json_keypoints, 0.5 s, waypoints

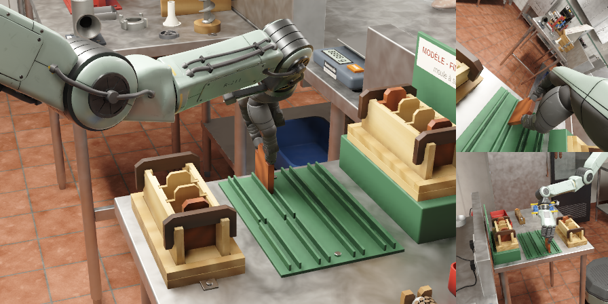R 727 346 82, 17 -1 -99, 3 100 0, 21, tips 20 29 149, 20 85 150, 8 53 89, -13 48 80. Base. Camera 237 -780 694, 31 84 -45, 94 -35 0
{"arm": {"points": [706.5, 347.2, 200.1, 726.5, 325.8, 81.9, 727.7, 367.0, 81.9], "thumb": [19.8, 28.6, 148.6], "index": [19.9, 85.0, 150.1], "middle": [8.0, 52.7, 89.3], "ring": [-13.4, 48.2, 79.6]}, "base": [0.0, 0.0, 0.000]}

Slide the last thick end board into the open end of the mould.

{"arm": {"points": [706.5, 347.4, 216.1, 726.7, 334.2, 97.9, 727.4, 358.8, 97.9], "thumb": [20.7, 44.1, 145.7], "index": [21.9, 68.6, 146.8], "middle": [8.1, 52.8, 82.2], "ring": [-13.4, 48.3, 73.1]}}
